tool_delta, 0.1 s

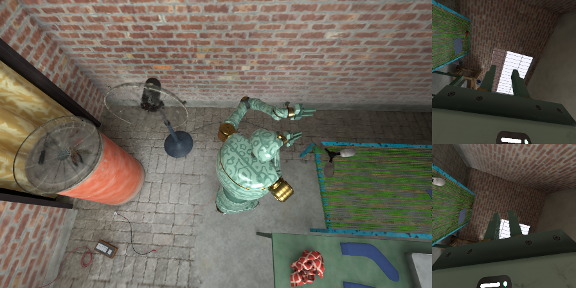R 577 1300 643, 93 -3 36, -20 -86 47, 19. L 551 1010 652, 100 -1 1, -1 -100 2, 34. Base. Camera 2359, -4 91 40, 100 4 0

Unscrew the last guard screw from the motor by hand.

R501500501500500500500 L501500500500500500500 B482497518
